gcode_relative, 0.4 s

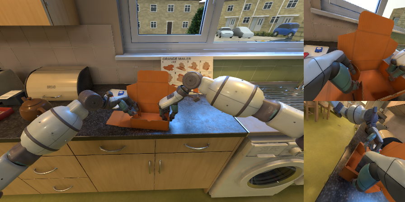R 718 -89 39, 1 -6 -100, 7 100 -6, 0, tips 22 43 153, 25 66 152, 9 56 74. L 763 98 53, -7 -68 -73, -99 12 -2, 13, tips 21 -35 153, 23 -81 155, 8 -54 93. Base. Head 0 34. Camera 225 0 490, 83 0 -56, 0 -100 0

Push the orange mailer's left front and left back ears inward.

T2 G91 G1 X12.4 Y-27.6 Z-3.7 A-0.6 B-8.0 C0.0 S12.8
T2 M100 (index) 0.2 -1.0 0.0
